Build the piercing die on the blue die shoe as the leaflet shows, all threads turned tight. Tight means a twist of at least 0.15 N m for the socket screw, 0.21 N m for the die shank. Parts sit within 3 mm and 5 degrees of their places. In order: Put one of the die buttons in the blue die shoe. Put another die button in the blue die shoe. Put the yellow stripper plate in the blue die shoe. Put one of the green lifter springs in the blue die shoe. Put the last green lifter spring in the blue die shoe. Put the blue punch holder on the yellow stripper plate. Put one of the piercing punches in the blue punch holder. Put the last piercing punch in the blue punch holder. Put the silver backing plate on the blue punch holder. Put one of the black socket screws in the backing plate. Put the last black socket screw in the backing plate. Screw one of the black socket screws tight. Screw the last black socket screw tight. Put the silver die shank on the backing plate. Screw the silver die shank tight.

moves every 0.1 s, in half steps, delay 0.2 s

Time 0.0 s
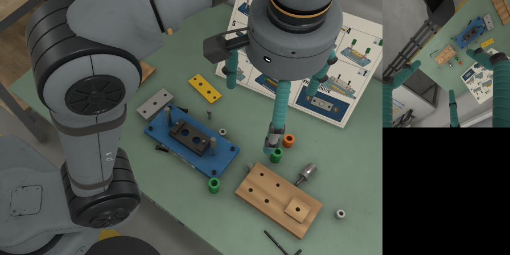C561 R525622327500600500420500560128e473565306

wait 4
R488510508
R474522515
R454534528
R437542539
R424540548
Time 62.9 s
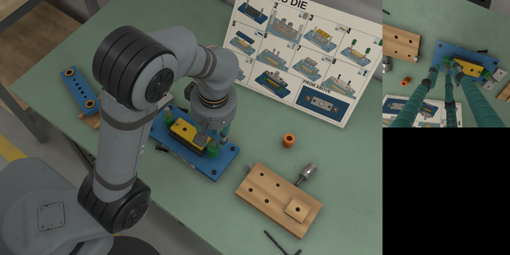C561 R504712360500600500408500462035e477597327

hold
hold
R495482503500500500540
R487464509500500500540
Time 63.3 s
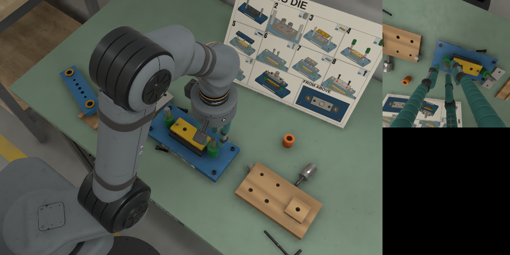C561 R505711360500600500408500462035e477597327

R476440514500498500540
R467424519500498500540
R450420529498498501540
R435428539497496499540
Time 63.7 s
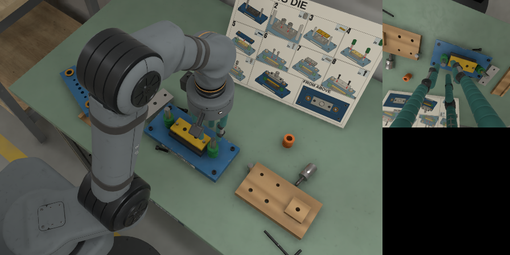C561 R502703361500600500408500461035e472595324

R421444548497494499540
R410460553497494499540
R405472556497494499540
R404480557497494499537
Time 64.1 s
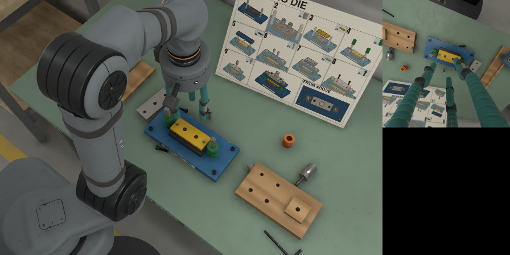C561 R488687369501600499409501459059e461592321

R405486556
R405490556500494500500
R405494556500492500500
R402500556500494500500
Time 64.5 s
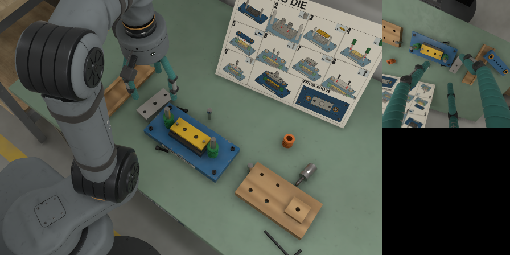C561 R468682381503600497410501456095e454592328

R404504557500494500500
R405508556500494500500
R405514556500494500500
R407522555500494500500
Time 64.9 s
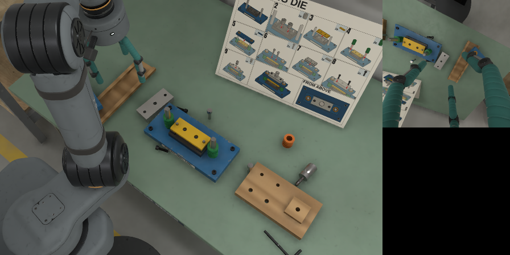C561 R447682393504600497413502451105e446592339

R409530554500494500500
R412540552500494500500
R420554549500494500500
R429568545500496500500
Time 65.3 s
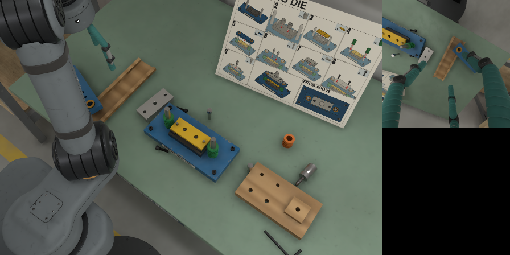C561 R428685404505600496415502448105e435595354

R442584536
R457594529503498501500
R470594520
R480586513502498503500
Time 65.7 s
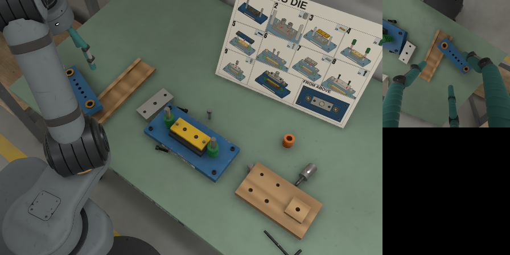C561 R410701415507600494417502445105e423603369

R487566509
R493542507503498501500
R498520504
hold
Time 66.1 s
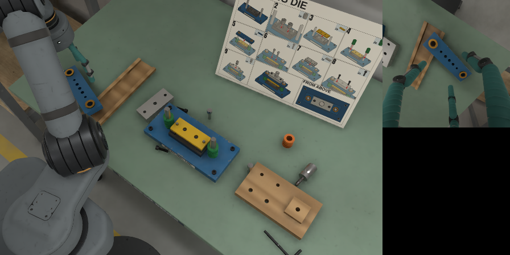C561 R404719418506600494417502444105e418611378

hold
hold
hold
hold
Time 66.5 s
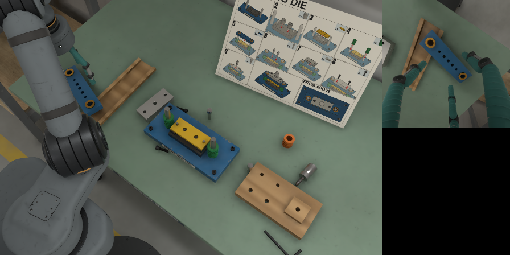C561 R404722418507600496418503443105e417612379

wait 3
R502518499498500501500
R504536499
R506546498
R503548498
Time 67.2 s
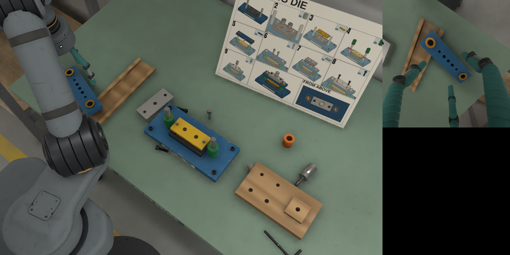C561 R404723418506600495418502443105e417613380

R503538498
R502524499
R500512500
hold
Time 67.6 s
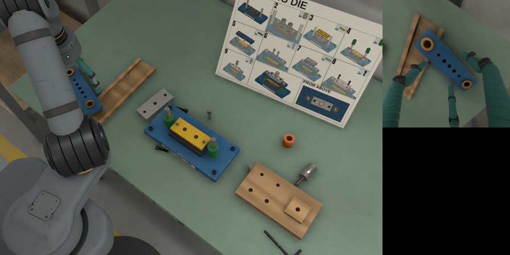C561 R405733418506600494418502443105e416617384

hold
hold
R500500500500500500460
R500500500500500500460
R500500500500500500460
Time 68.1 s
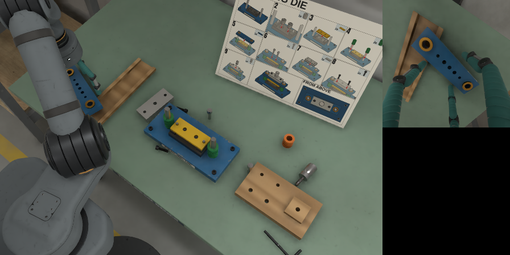C561 R405735418506600495418502443105e416618384

R500500500500500500460
R500500500500500500460
R500500500500500500460
R500500500500500500490
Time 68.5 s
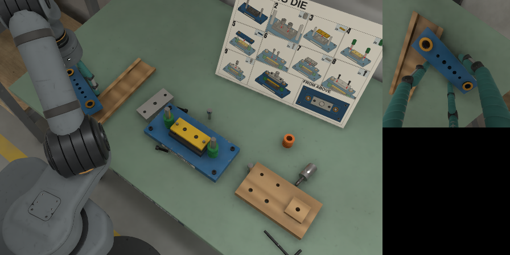C561 R405735418506600495418502443082e416618384

R500500500500500500490
R500500500500502500490
hold
hold
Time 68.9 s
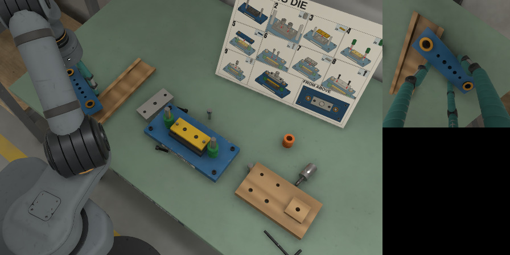C561 R405735418506600495418502443079e416618384

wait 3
R500490500
R500474500
R506446498501498502500
R515416490
R531394482501498502500
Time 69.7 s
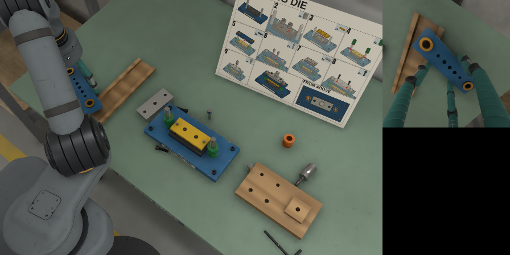C561 R405732418507600495417502444079e416617383

R547394473499496503500
R566414466499494503500
R582438457499494503500
R593454452499492503500
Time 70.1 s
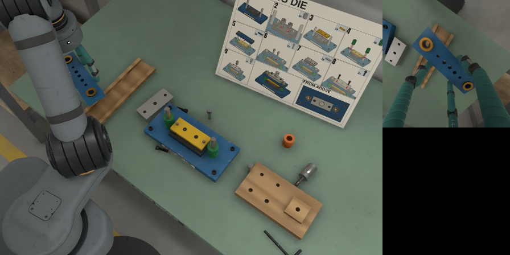C561 R413712414505600496419502441079e424606373

R595466448499490503500
R597476447499490503500
R597482447500490500500
R598486449500492500500
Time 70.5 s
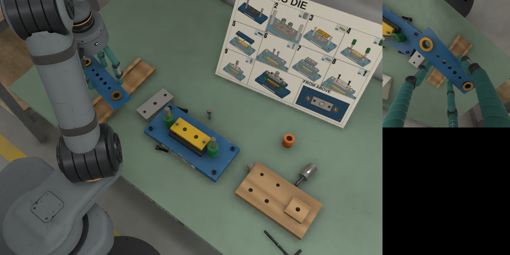C561 R433705403503600497424501435079e438598359

R598488449499492503500
R599490446499490503500
R599494446499490503500
R597494447498492501500
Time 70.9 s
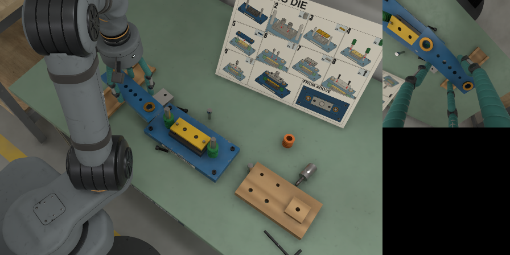C561 R455704393502600498429500429079e450595347

R597494447500492500500
R594496449501492502500
R586498452501492502500
R571498462500494500500
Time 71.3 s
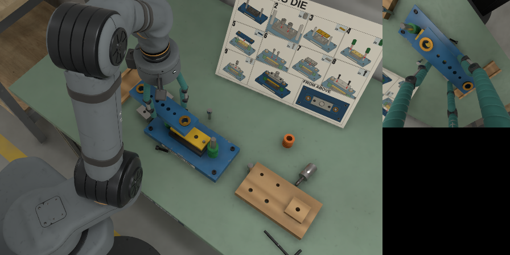C561 R477705381500600499435500424079e461595338

R547496473500496500500
R524494486
R508492494
hold
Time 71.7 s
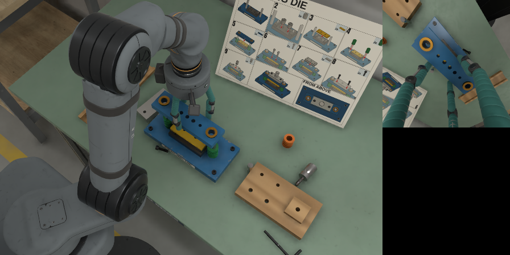C561 R491706374499600500438500421079e469596333

hold
R497492499498498501500
hold
hold
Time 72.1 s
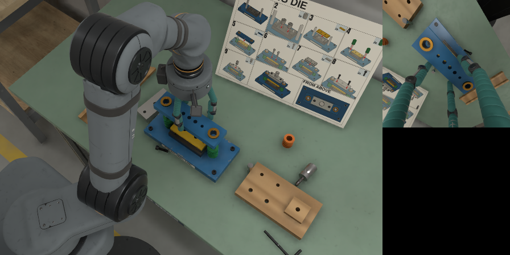C561 R491706374499600500438500421079e469596332

hold
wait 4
R496490498
hold
hold
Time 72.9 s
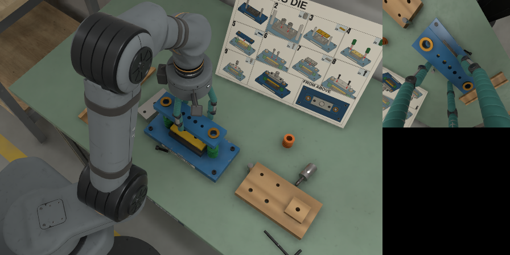C561 R491706374499600500439499421079e469596333

hold
R498492497
R499498496497500499500
R499500496
R498502497
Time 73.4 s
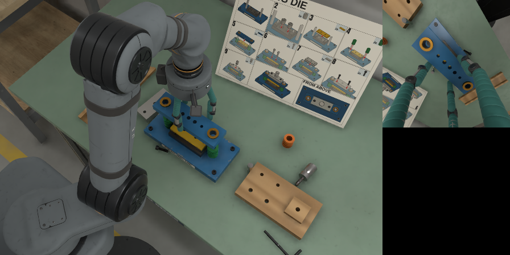C561 R491706374499600500439499421079e469596333

R498502497
R498502497
R499500498
R497500499
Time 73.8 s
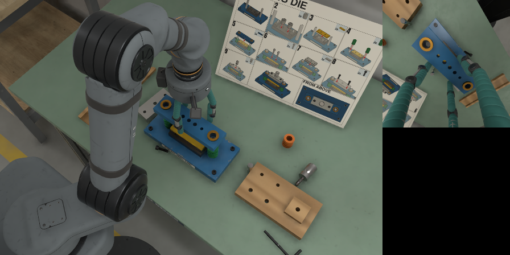C561 R491709373500600499439499421079e470596334

R496502498
R498502497
R498502497
R498502497
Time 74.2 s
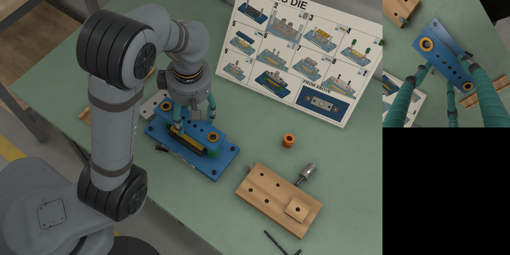C561 R491711374500600499439499421079e470597335

R498502497
R498500497
R498500497
R498502497
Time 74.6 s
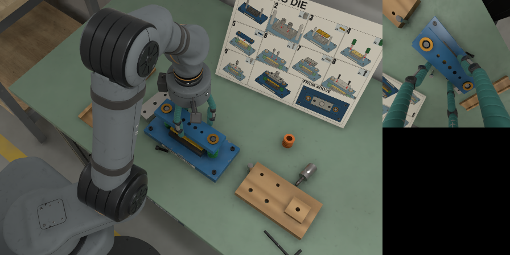C561 R491714374500600499439499421079e471598337

R498502497
R498502497
R498502497
R498502497
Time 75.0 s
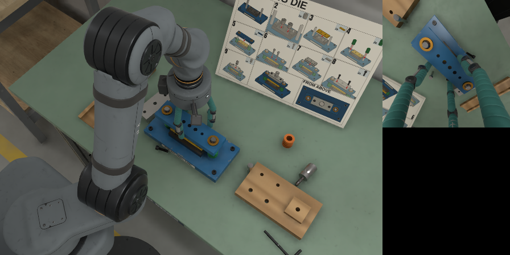C561 R491716373500600499439499421079e472599338

R498502497
R498502497
R498498497
hold
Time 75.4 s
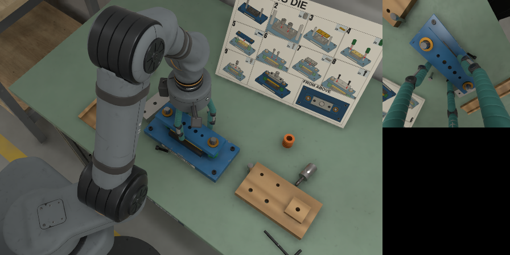C561 R491719373500600499439499421079e473600340

hold
R499490498
hold
hold
R499490498500500500500
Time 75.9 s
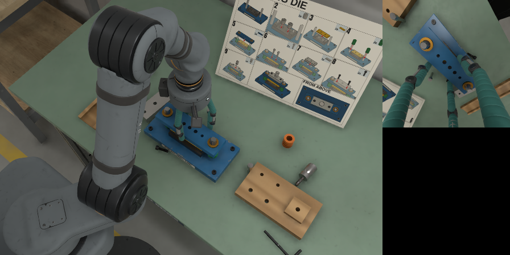C561 R491718373500600499439499421079e473600340

R499500498502500499510
hold
hold
R500500500
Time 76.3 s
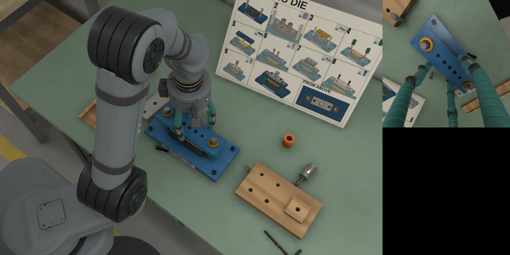C561 R491719373501600500439500421080e473600340

hold
hold
R500494500
R499480498
R499460498
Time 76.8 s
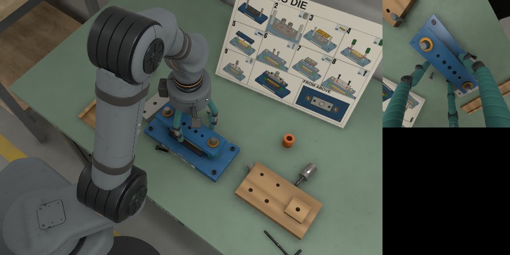C561 R491718373500600500439500421089e473600340

R500436500
R503414505498500501500
R506400508
R512398518
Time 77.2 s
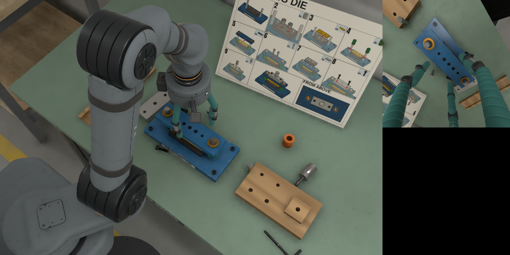C561 R491712373500600500439500421089e470597334

R524406537
R536440553
R543506560500500500500
R541562557
